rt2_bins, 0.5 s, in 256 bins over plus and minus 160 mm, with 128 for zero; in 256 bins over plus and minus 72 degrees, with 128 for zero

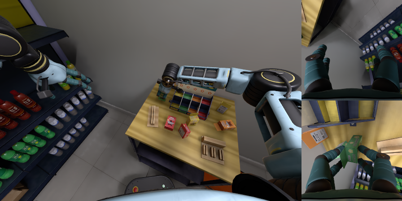R 593 -136 94, 40 0 -92, -78 53 -34, 28, tips 18 -22 131, 19 23 131, -19 23 131, -19 -21 131. L 461 271 292, 34 3 -94, -20 98 -4, 112, tips 19 66 131, 19 -66 131, -19 -66 131, -19 66 131. Base. Camera 131 -7 575, 64 -7 -77, -10 -99 0

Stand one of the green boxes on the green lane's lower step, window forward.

0 82 80 172 129 130 128 225 128 128 128 128 128 128 128 128 128 128 128 128 128 128 128 128 128 128 0 128 128 128 128 128 128 128 128 128 128 128 128 128 128 128
